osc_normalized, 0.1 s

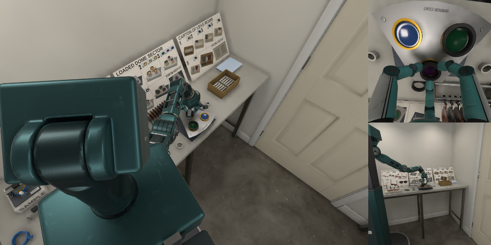R 484 -440 61, 0 0 -100, 16 99 0, 37, tips 0 -25 150, 23 13 151, -24 14 151. Base. Camera -91 -41 965, 48 -30 -82, -51 -86 2

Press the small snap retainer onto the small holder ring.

[-0.002, 0.000, 0.003, 0.000, 0.000, 0.000, 0.70, 0.000, 0.000, 0.000, 0.000, 0.000, 0.000, 0.000, 0.000, 0.000, 0.000, 0.000, 0.000]
